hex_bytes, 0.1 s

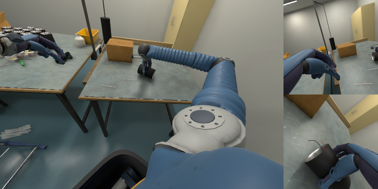R 91 454 764, 12 99 -5, 34 0 94, 83, tips 15 -6 142, 23 92 142, 6 92 142, -11 91 138. L -360 244 442, 44 77 46, 30 35 -89, 22, tips 15 -23 144, 24 -60 142, 6 -60 142, -9 -32 71. Camera 505, 9 70 71, 99 -12 0

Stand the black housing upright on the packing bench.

7F58027918058437FB6858008008008008008008008008008008008007FF8007FF800800800CF4800800800800800800800800800800800800
